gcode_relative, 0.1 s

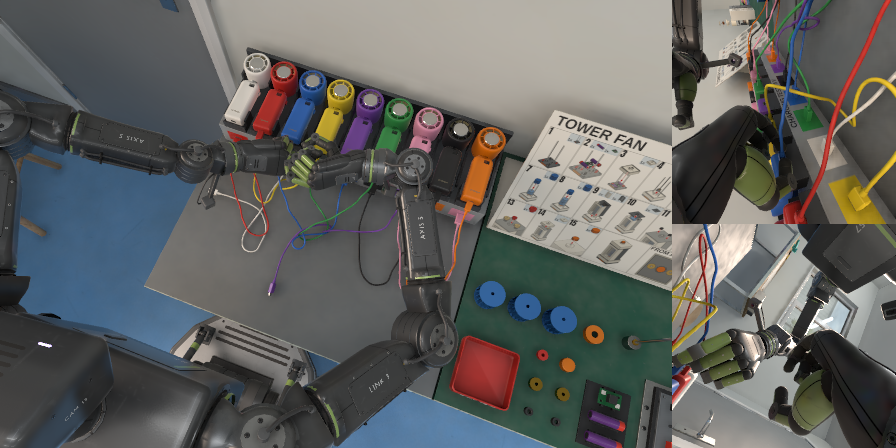R 519 -70 220, 39 92 -4, -92 39 -1, 10, tips 17 29 106, 18 65 108, 7 43 74, -10 40 66, -22 39 60. L 570 -20 95, 81 -5 -59, 5 100 -2, 2, tips 18 -35 106, 18 -58 109, 7 -45 62, -10 -42 56, -22 -41 51. Base. Camera 174 -274 951, 30 10 -95, 34 -94 1

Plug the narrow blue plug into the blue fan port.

T1 G91 G1 X0.0 Y0.0 Z0.0 A0.0 B0.0 C0.0 S9.9
T2 G91 G1 X0.5 Y-0.4 Z0.1 A0.0 B0.0 C0.0 S0.0
T2 M100 (ring) -0.9 -0.8 0.3
